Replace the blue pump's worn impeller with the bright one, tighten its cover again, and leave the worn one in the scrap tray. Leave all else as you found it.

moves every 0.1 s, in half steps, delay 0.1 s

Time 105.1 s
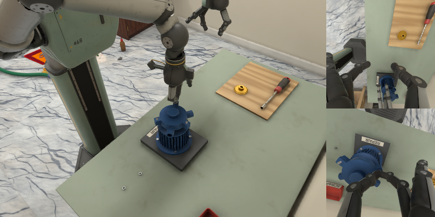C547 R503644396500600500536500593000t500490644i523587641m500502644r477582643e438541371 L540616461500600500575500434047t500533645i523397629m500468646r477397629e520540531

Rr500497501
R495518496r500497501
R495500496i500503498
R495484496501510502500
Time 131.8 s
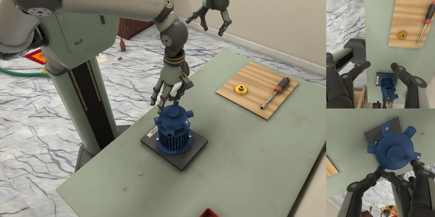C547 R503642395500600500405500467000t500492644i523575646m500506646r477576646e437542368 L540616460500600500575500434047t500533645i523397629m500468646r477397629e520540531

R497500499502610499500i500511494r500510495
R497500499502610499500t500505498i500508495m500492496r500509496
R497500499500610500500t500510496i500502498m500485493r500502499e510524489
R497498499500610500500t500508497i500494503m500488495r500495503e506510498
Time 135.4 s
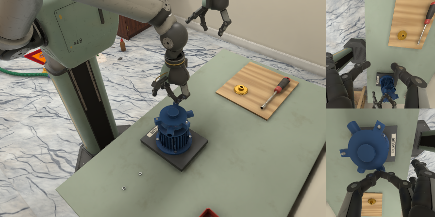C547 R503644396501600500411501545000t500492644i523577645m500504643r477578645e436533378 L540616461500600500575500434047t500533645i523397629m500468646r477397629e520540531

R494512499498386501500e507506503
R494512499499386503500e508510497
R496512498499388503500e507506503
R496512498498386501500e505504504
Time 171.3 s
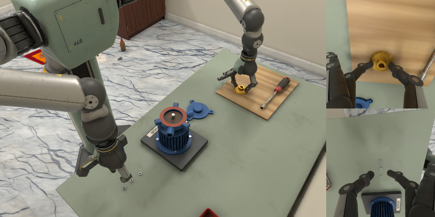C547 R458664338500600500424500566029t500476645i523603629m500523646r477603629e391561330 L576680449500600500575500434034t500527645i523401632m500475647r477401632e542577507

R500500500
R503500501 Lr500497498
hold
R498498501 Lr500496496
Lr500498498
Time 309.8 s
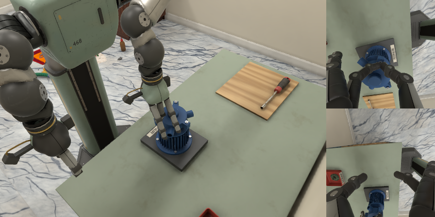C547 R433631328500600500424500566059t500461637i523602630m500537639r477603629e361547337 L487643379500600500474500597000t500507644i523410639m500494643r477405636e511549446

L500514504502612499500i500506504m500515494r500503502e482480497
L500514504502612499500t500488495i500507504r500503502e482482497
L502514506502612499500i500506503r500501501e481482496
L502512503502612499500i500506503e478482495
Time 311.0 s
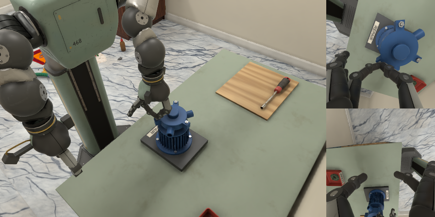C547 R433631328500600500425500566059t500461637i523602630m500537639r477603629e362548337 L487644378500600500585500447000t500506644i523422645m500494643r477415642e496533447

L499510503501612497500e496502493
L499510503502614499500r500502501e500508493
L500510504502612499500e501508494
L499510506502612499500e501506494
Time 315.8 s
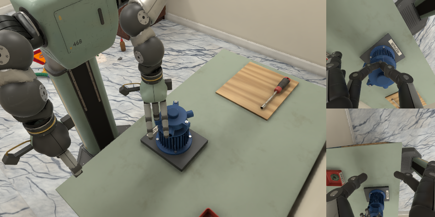C547 R433631328500600500425500566059t500461637i523602630m500537639r477603629e361548337 L486642379500600500471500596000t500507644i523409638m500492645r477410638e512550446

L499512503500434500500
L499522503500482500500
L500518504500542500500m500502500
L499516506502590499500t500493497m500508498
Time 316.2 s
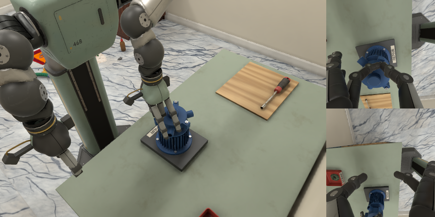C547 R433631328500600500424500566059t500461637i523602630m500537639r477603629e361548337 L487643378500600499455501589000t500507644i523409638m500493644r477410638e513553446

L500516504502610499500t500489495i500503502m500515494r500503502
L500516504503614501500t500488495i500506503m500516494r500507504
L500514504503614501500i500507504e483480496
L500514504502614499500i500507504r500507504e479476497
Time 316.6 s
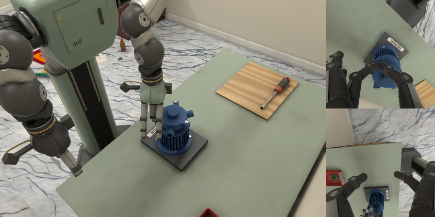C547 R433631328500600500425500566059t500461637i523602630m500537639r477603629e361548337 L487643378500600500544500590000t500506644i523415642m500494644r477415642e511549446

L500514504502614499500i500507503r500506503e481480496
L502514503502614499500r500505503e481482496
L502514503502614499500i500504502r500504502e478482495
L502514503502614499500e478482495
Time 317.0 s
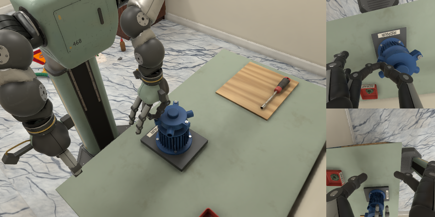C547 R433631328500600500425500566059t500461637i523602630m500537639r477603629e361548337 L487643379500600500596500528000t500506644i523421644m500494644r477421645e506543447

L501514502502614499500e475480495
L501514502502614499500
L501512502502614499500
L501512502502616499500
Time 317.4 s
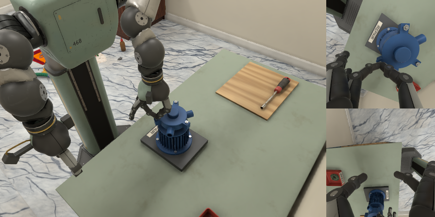C547 R433631328500600500425500566059t500461637i523602630m500537639r477603629e362547337 L487644379500600501590500457000t500505644i523422645m500494644r477422645e500537447

L501512502500614500500e471480495
L499512503500614500500t500492497i500499499m500510497e472484494
L499512503501616497500t500496499i500495498m500504500r500496498e484496494
L499512503502616499500i500492496r500492496e498506494
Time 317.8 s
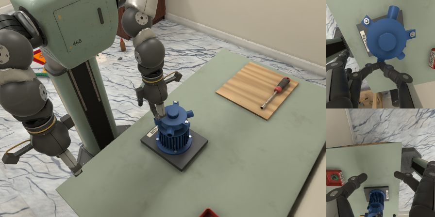C547 R433631328500600500425500566059t500461637i523602630m500537639r477603629e362548337 L487644378501600500518500402000t500506644i523419644m500493644r477420644e495533447

L499512503502614499500i500490495m500505499r500490495e498506494
L499512503502614499500i500492495r500491495e498504494
L499512506502614499500i500494496r500494496e503508493
L500512504502614499500e506510494
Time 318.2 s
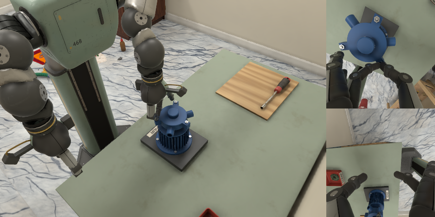C547 R433631328500600500425500566059t500461637i523602630m500537639r477603629e361547337 L486644378500600500440501420000t500506645i523410639m500493644r477410639e495533447

L500512504500614500500t500495498r500498498e500504496
L500512504500614500500t500494497m500507498r500499500e498502494
L500512504502614499500i500502501m500508498r500501501e500506493
L500512504502614499500t500493496i500503502m500509497r500504502e506510494
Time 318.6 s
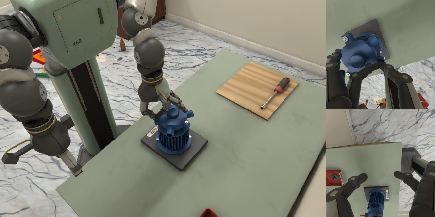C547 R433631328500600500425500566059t500461637i523602630m500537639r477603629e361547337 L486644378500600500402500480000t500506644i523410638m500493644r477409638e495533447

L500512504502614499500t500492496i500504503m500510497r500503502e496504493
L500510504502606499500t500491496i500504503m500511496r500504502
L499510503500570500500t500490496i500505503m500512496r500505503
Lt500489495m500513495
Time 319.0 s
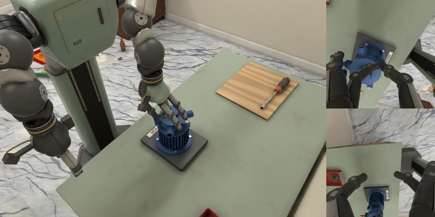C547 R433631328500600500425500566059t500461637i523602630m500537639r477603629e361547337 L486644378500600500412500548000t500506644i523414641m500494644r477414641e492531447

L500510504500506500500i500504502m500514494r500505503
Lt500488495i500504502m500515494r500505502
L500508504i500504502r500504502
L500496504i500504502r500503501
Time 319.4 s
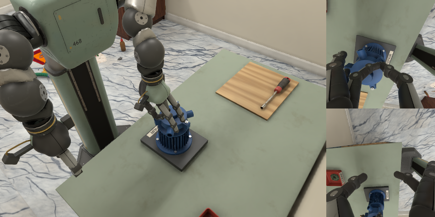C547 R433631328500600500425500566059t500461637i523602630m500537639r477603629e361547337 L486644378500600500413500550000t500506644i523419644m500494644r477420644e492531447

L500484504500494500500i500503501r500502501
L499484503500456500500
L498492504498414501500
L498498504498392501500t500488494i500501500m500516492
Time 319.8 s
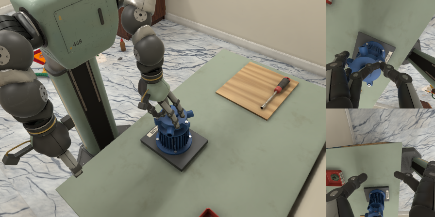C547 R433631328500600500425500566059t500461637i523602630m500537639r477603629e361547337 L486642379500600500402500519000t500505645i523422645m500493645r477422645e495532448

L499500503500408500500r500501500
L499500503500450500500
hold
hold
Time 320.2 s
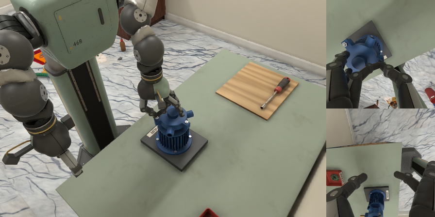C547 R433631328500600500425500566059t500461637i523602630m500537639r477603629e361547337 L486642378500600500403500476000t500505645i523423645m500493645r477423645e498534448

L499498503500498500500t500496497i500505502m500506497r500506503
L499498503500492500500t500499499i500500501m500501500r500500501
L499498503498480501500t500499499i500494498m500501500r500494497
L501498502498444501500t500499499i500489495m500501500r500489495
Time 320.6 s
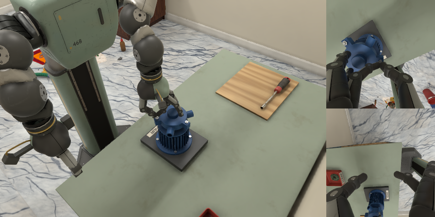C547 R433631328500600500425500566059t500461637i523602630m500537639r477603629e361547337 L486641378500600500407500464000t500507645i523421645m500492646r477421645e499535448

L501500502498408501500i500490495r500489494
L499500503498394501500i500492495r500492495
L499500503498390501500i500495497r500495497
L499500503501388502500t500498499i500497498r500496498
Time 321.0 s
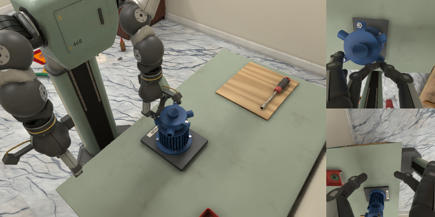C547 R433631328500600500425500566059t500461637i523602630m500537639r477603629e361547337 L486641378500600499450500413000t500507644i523412640m500492646r477412640e505540448

L501500502501388502500i500498499e516528492
L499500503498388501500
L500500504498388501500i500499499
L500500504500390500500t500497499m500502499
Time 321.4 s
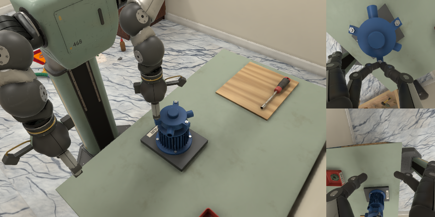C547 R433631328500600500425500566059t500461637i523602630m500537639r477603629e361548337 L487642378500600500532500405000t500507644i523410639m500492646r477409638e510546447

L500500504500390500500e511524491
L499500503498390501500e501506494
L499498503498390501500e501504497
L498498504498388501500e498500497
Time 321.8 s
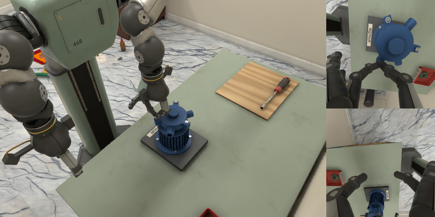C547 R433631328500600500425500566059t500461637i523602630m500537639r477603629e361547337 L487642378500600500591500459000t500507644i523410638m500492645r477409639e511549446

L500500504498388501500e498500497
L500500504499390503500e496498498
L500500504499388503500e499504498
L500498504498390501500e498502497
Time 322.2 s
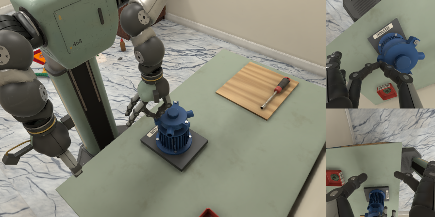C547 R433631328500600500425500566059t500461637i523602630m500537639r477603629e361548337 L487642378500600500591500541000t500507644i523410638m500492645r477409639e511549446

L498498504498390501500e501504497
L498498504498388501500e498502497
L499500506498390501500m500503499e500504496
L499498503498390501500e498502497
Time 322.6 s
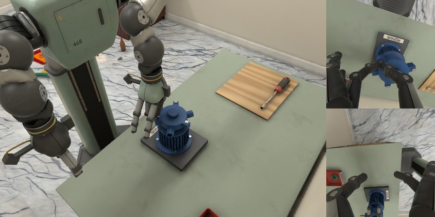C547 R433631328500600500425500566059t500461637i523602630m500537639r477603629e361548337 L487642379500600500532500595000t500507644i523410638m500492645r477409639e511549447

L499498503499388503500
L498500504499390503500t500497499
L498502504498396501500
L499512503500434500500
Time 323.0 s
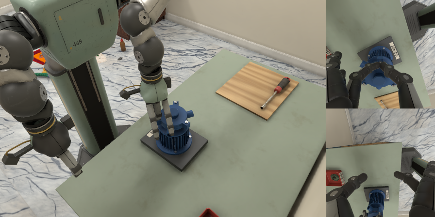C547 R433631328500600500425500566059t500461637i523602630m500537639r477603629e361548337 L486642379500600500453500588000t500507645i523410638m500492645r477409639e514554446

L499520503500484500500
L499516503500544500500
L499514506502590499500t500493497m500509498e491488497
L500514504502608499500t500488495i500503502m500515494r500502501e486480497
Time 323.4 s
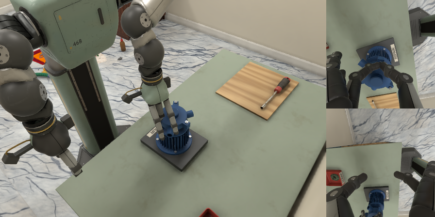C547 R433631328500600500424500566059t500461637i523602630m500537639r477603629e361547337 L487643378500600499483501599000t500506644i523410638m500493644r477409639e513553446

L500514504502612499500t500488494i500505503m500517493r500504502e484480498
L500514504502616499500i500506504r500505503e484482498
L502514503502616499500i500507504r500507504e483482496
L502512503502614499500i500507504r500507504e482480497
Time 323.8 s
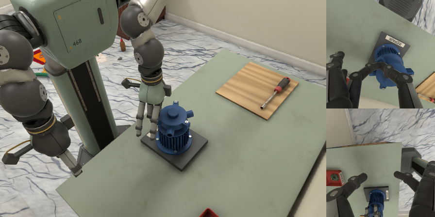C547 R433631328500600500425500566059t500461637i523602630m500537639r477603629e361547337 L486643378500600499554500584000t500505644i523415642m500493644r477414641e510547446

L502512503502612499500i500506503
L501512502502612499500r500504502
L503512501502614499500i500503501
L503512501501614497500e473478496
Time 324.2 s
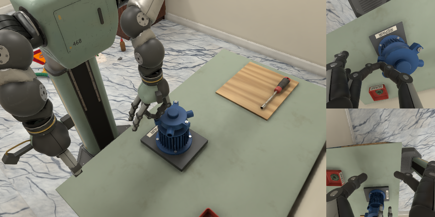C547 R433631328500600500425500566059t500461637i523602630m500537639r477603629e362547337 L487644378500600500598500518000t500505644i523421645m500493644r477420644e506542447

L501512502501614497500r500502501e471476495
L501512502502614499500e472478497
L501510502502614499500e472480494
L501510502502614499500r500501500e472482494
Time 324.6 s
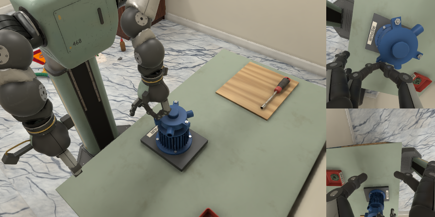C547 R433631328500600500425500566059t500461637i523602630m500537639r477603629e362547337 L486644378500600500579500439000t500505644i523422645m500493644r477422645e499536447

L501510502502614499500e471484495
L501510502499614498500t500491497i500499500m500512496r500500499e483494496
L501510502499616498500t500496499i500496498m500505499r500496498e497502495
L502510503502614499500t500494498i500493497m500507499r500492496e497502495
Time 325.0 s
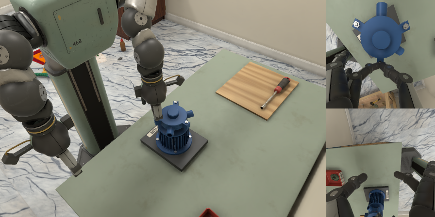C547 R433631328500600500425500566059t500461637i523602630m500537639r477603629e361547337 L486644378500600500507500400000t500506645i523421645m500493644r477422645e496533447

L502510503502612499500t500495498i500493496m500506499r500492496e498504494
L502510503501614497500i500492496m500505499r500492496e502506496
L502510503499616498500i500493496r500494496e502506496
L502510503499614498500r500495497e501506494
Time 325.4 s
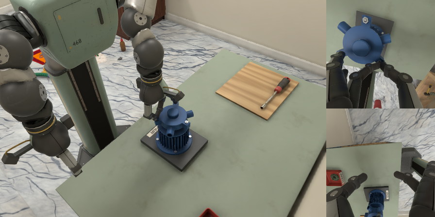C547 R433631328500600500425500566059t500461637i523602630m500537639r477603629e362548337 L486644378500600500424500434000t500506645i523411639m500493644r477412639e495533447

L502510503501614497500i500497498r500496498e498502494
L502510503501614497500e501506494
L501510502502614499500i500498499r500499499e504508495
L499510503502614499500e498504494
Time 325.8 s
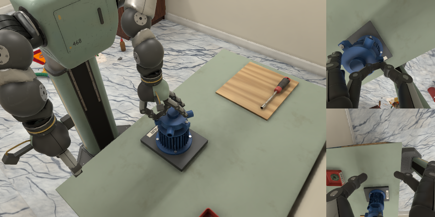C547 R433631328500600500425500566059t500461637i523602630m500537639r477603629e362547337 L486644378500600500400500501000t500506645i523409638m500493644r477408638e495533447

L501510502500608500500
L501508502500568500500
L499508503500526500500
Li500500499
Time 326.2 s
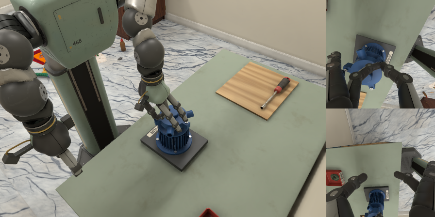C547 R433631328500600500424500566059t500461637i523602630m500537639r477603629e361547337 L486644378500600500413500549000t500507645i523408638m500494644r477408637e493531447

hold
L501506502
L501494502i500499500
L501482502500494500500
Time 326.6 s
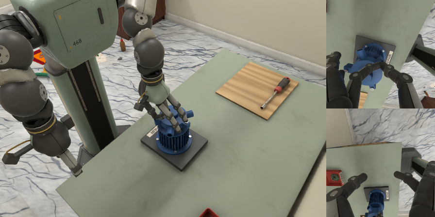C547 R433631328500600500425500566059t500461637i523602630m500537639r477603629e361547337 L486643378500600500413500549000t500506645i523407637m500493645r477408637e493531447

L501482502500454500500t500494497i500501501m500507498
L500492504498412501500t500493497i500503502m500509497r500502501
L499500506498394501500m500510496r500503502
L500500504498390501500t500492496i500504502m500511495r500503503
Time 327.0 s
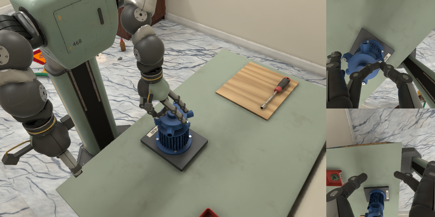C547 R433631328500600500425500566059t500461637i523602630m500537639r477603629e361547337 L486642378500600500400500498000t500506645i523409638m500493645r477410638e497533448

L499500503500390500500t500491496i500504502m500512495r500503502
L499500503501390502500t500490495i500505503m500513494r500505503
L499500503499390503500t500489495i500505503m500514494
L499500503498390501500t500496498i500507504m500505498r500507504e521526496
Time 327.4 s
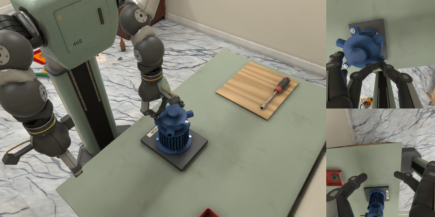C547 R433631328500600500425500566059t500461637i523602630m500537639r477603629e361547337 L486642378500600500434500425000t500506645i523414641m500493645r477414641e504539448

L499500506500390500500t500499499m500501500r500505503
L498500504500388500500i500499499r500499500
L499500503498388501500i500494497m500501499r500495497
L501500502498390501500i500493496r500494496
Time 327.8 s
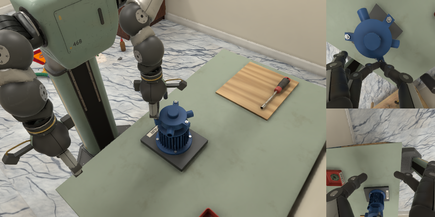C547 R433631328500600500424500566059t500461637i523602630m500537639r477603629e361547337 L486642378500600500511500401000t500507645i523416642m500492646r477416642e509545447

L499500503498388501500i500494497r500495497e513526491
L498500504500390500500i500496498r500496498
L498500504500390500500r500497498e501510494
L499500503498388501500i500499499e501506497
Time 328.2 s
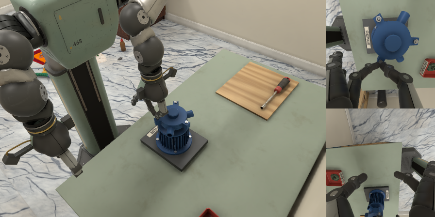C547 R433631328500600500424500566059t500461637i523602630m500537639r477603629e361547337 L487642378501600500587500451000t500507644i523410639m500492645r477410639e511549446

L499498503498390501500i500498499e496498498
L500500504499390503500m500503499e498500497
L500500504499390503500i500499499e496498498
L499500503498388501500i500497498e501504497
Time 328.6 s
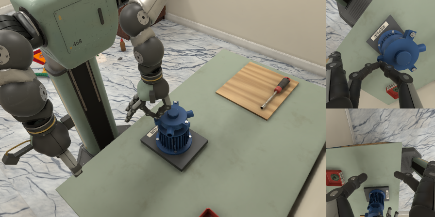C547 R433631328500600500425500566059t500461637i523602630m500537639r477603629e361547337 L487642378500600500598500521000t500507644i523408638m500492645r477410638e511549446

L499498503498390501500t500497499e498502497
L499498503498388501500i500499499e501504497
L500498504500390500500i500499499e498502497
L500500504498388501500e500504496
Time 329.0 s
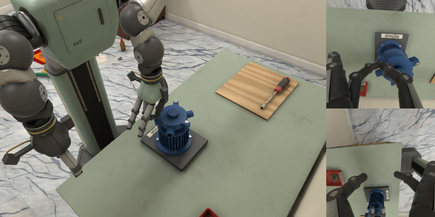C547 R433631328500600500425500566059t500461637i523602630m500537639r477603629e361547337 L487642378500600500550500587000t500506645i523408638m500492645r477410638e511549446

L499500503498390501500e499502498
L499498503498390501500
L498498504498388501500
L498502504499396503500
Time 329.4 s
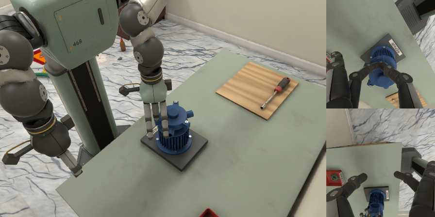C547 R433631328500600500425500566059t500461637i523602630m500537639r477603629e361548337 L486642378500600500470500595000t500506645i523408638m500492645r477410638e513552446

L499512503498436501500
L501520502500486500500
L500516504502542499500
L500514504502588499500t500494497m500509496
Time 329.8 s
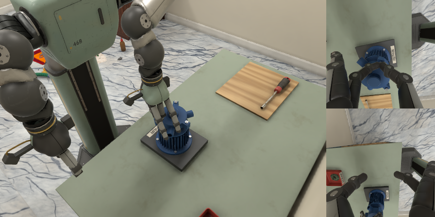C547 R433631328500600500424500566059t500461637i523602630m500537639r477603629e361547337 L486644378500600500456500590000t500506644i523408638m500491645r477410638e514555445

L501512502502608499500t500490495i500498499m500516493r500503502e487482499
L501512502502616499500t500489495i500501500m500518492r500506504e484476501
L501512502500616500500i500502501r500507504e484476501
L501512502500614500500i500503502m500517493r500507504
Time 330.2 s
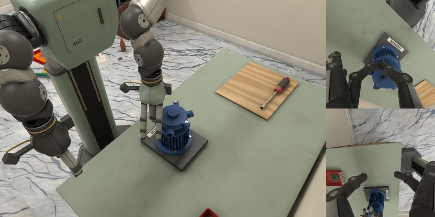C547 R433631328500600500425500566059t500461637i523602630m500537639r477603629e361548337 L486644379500600500544500590000t500505643i523409638m500492645r477415642e511549446

L501512502502614499500i500507504r500506503
L501510502501614497500r500505503
L501510502500614500500r500504502e480478499
L502510499500616500500t500489495i500505503e476476499
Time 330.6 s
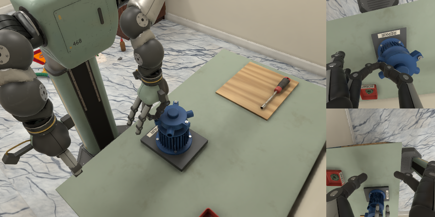C547 R433631328500600500424500566059t500461637i523602630m500537639r477603629e362547337 L486644379500600500593500538000t500505643i523415642m500493645r477420645e507543447

L500510500501616497500i500505502e473478496
L500510500501614497500i500504502r500501500e475480495
L500510500502614499500i500503501e473480496
L500510500500614500500i500503501e473480496
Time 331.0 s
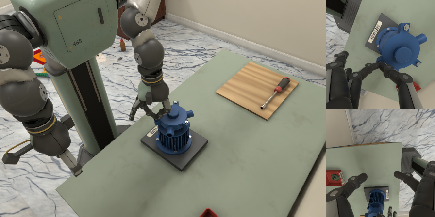C547 R433631328500600500425500566059t500461637i523602630m500537639r477603629e361547337 L487644379500600500590500457000t500505643i523420644m500492645r477422645e501538447

L498510501500616500500e471480495
L498508501502614499500
L498508501502614499500e484494494
L498508501499612498500e500504496
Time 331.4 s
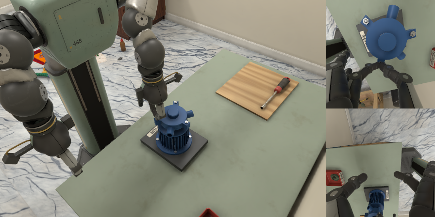C547 R433631328500600500425500566059t500461637i523602630m500537639r477603629e361547337 L487644378500600500528500404000t500504643i523423645m500492645r477422645e496533447

L499508503499614498500e498504497
L499508503502614499500e498506494
L498508501502614499500e502508492
L498510501502614499500e501506494
